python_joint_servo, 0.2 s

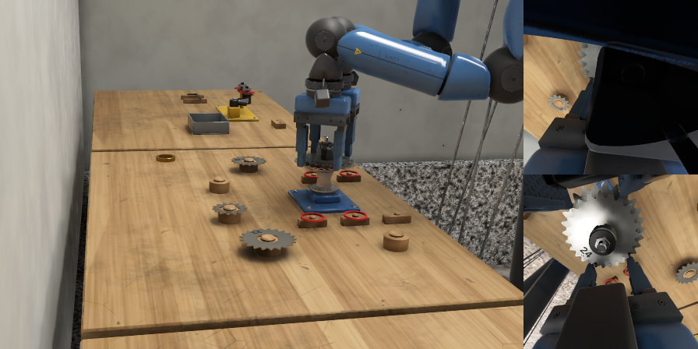R joints -31 1 104 0 -106 -29, 387 -35 96, -1 -1 -100, 87 -50 0, 57. L joints -23 6 99 -1 -105 -96, 442 62 98, 1 1 -100, -87 49 0, 57. Torso joints 828. Base. Camera 836 1271 430, -22 -94 -27, -97 22 3
right.servo_j([-0.535, 0.018, 1.822, -0.004, -1.856, -0.515])
right.gripper.move(0.057)
left.servo_j([-0.408, 0.109, 1.722, -0.009, -1.827, -1.682])
left.gripper.move(0.057)
torso.move(0.828)
base.move(0.000, 0.000, 0.000)

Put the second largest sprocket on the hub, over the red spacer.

right.servo_j([-0.528, 0.010, 1.834, 0.003, -1.846, -0.520])
right.gripper.move(0.071)
left.servo_j([-0.398, 0.109, 1.721, 0.004, -1.829, -1.696])
left.gripper.move(0.071)
